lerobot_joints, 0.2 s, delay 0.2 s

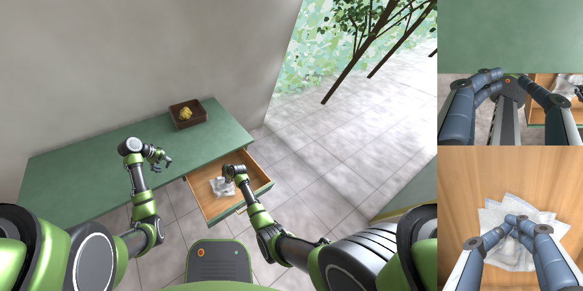R joints -17 6 78 17 -48 153, 534 -58 716, 0 0 -100, -80 -60 1, 0, tips 0 -4 145, 12 0 146, -12 2 147. L joints 21 11 107 43 -109 112, 511 308 921, 0 0 -100, 42 -91 0, 23, tips 0 21 145, 12 -19 147, -12 -19 147. Torso joints 637. Base. Head 0 52. Camera 108 1 1636, 62 0 -79, 0 -100 0
{"right_j1.pos": -17.0, "right_j2.pos": 6.2, "right_j3.pos": 78.4, "right_j4.pos": 16.9, "right_j5.pos": -47.8, "right_j6.pos": 153.1, "right_grip.pos": 0, "right_thumb_x.pos": 0.0, "right_thumb_y.pos": -4.0, "right_thumb_z.pos": 145.0, "right_index_x.pos": 11.5, "right_index_y.pos": 0.3, "right_index_z.pos": 145.7, "right_middle_x.pos": -11.5, "right_middle_y.pos": 2.2, "right_middle_z.pos": 147.4, "left_j1.pos": 20.8, "left_j2.pos": 10.9, "left_j3.pos": 107.1, "left_j4.pos": 42.8, "left_j5.pos": -108.9, "left_j6.pos": 111.6, "left_grip.pos": 18, "left_thumb_x.pos": 0.0, "left_thumb_y.pos": 20.6, "left_thumb_z.pos": 145.5, "left_index_x.pos": 11.5, "left_index_y.pos": -19.0, "left_index_z.pos": 146.8, "left_middle_x.pos": -11.5, "left_middle_y.pos": -19.4, "left_middle_z.pos": 146.5, "t1.pos": 637.3, "forward.pos": 0.0, "left.pos": 0.0, "turn_left.pos": 0.0, "pan.pos": 0.1, "tilt.pos": 51.9}

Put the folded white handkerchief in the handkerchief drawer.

{"right_j1.pos": -16.5, "right_j2.pos": 12.8, "right_j3.pos": 68.9, "right_j4.pos": 18.1, "right_j5.pos": -45.1, "right_j6.pos": 151.3, "right_grip.pos": 0, "right_thumb_x.pos": 0.0, "right_thumb_y.pos": 19.0, "right_thumb_z.pos": 131.0, "right_index_x.pos": 11.5, "right_index_y.pos": -16.7, "right_index_z.pos": 136.0, "right_middle_x.pos": -11.5, "right_middle_y.pos": -18.8, "right_middle_z.pos": 135.4, "left_j1.pos": 20.8, "left_j2.pos": 10.9, "left_j3.pos": 107.2, "left_j4.pos": 42.8, "left_j5.pos": -108.9, "left_j6.pos": 111.6, "left_grip.pos": 18, "left_thumb_x.pos": 0.0, "left_thumb_y.pos": 21.2, "left_thumb_z.pos": 145.4, "left_index_x.pos": 11.5, "left_index_y.pos": -18.8, "left_index_z.pos": 146.8, "left_middle_x.pos": -11.5, "left_middle_y.pos": -19.1, "left_middle_z.pos": 146.4, "t1.pos": 637.3, "forward.pos": 0.0, "left.pos": 0.0, "turn_left.pos": 0.0, "pan.pos": 0.0, "tilt.pos": 51.9}
